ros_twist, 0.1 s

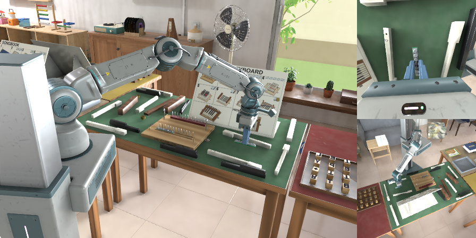R 354 -613 830, 0 0 -100, -93 37 0, 11. Base. Camera -738 -412 1431, 90 6 -43, 8 -100 2

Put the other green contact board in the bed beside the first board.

twist: {linear: {x: 0.038, y: 0.144, z: 0.074}, angular: {x: 0.00, y: -0.01, z: 1.76}}
gripper: {position: 0.000}
cmd_vel: {linear: {x: 0.000, y: 0.000}, angular: {z: 0.00}}
